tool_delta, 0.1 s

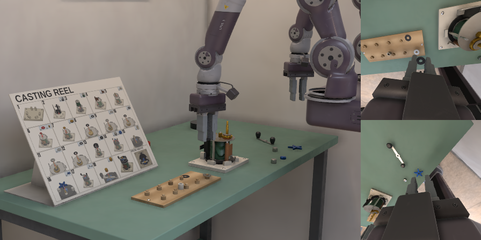R 414 326 1926, 1 100 -1, 98 0 19, 23. L 79 374 1529, 0 100 -1, 81 1 59, 23. Base. Camera 1348, 0 21 98, 100 -1 0

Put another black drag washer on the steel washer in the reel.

R500500500500500500500 L526553477499501485497 B500500500
